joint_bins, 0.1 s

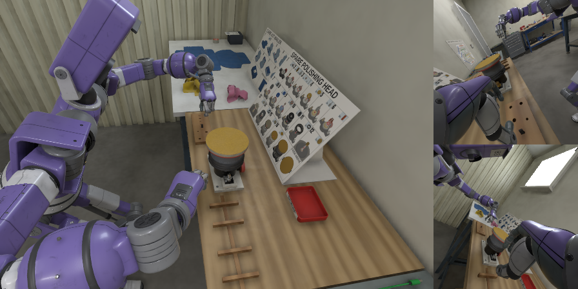R joints 99 105 -59 110 157 -65 -69, 383 -321 223, 21 43 -88, 37 80 48, 38, tips 15 20 124, 21 73 125, 4 73 125, -12 74 122. L joints 98 60 -58 91 120 -81 -53, 487 213 97, -12 -17 -98, -13 98 -15, 30, tips 16 -15 110, 16 -76 109, 6 -44 75, -10 -40 66. Torso joints 367. Base. Camera 369 -699 703, 15 75 -65, 98 -17 3

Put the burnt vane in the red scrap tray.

128 128 128 128 128 128 128 100 128 128 128 128 128 128 128 128 128 128 128 128 126 125 124 125 121 126 130 45 128 125 128 128 130 128 128 128 128 128 128 128 128 128 128 128
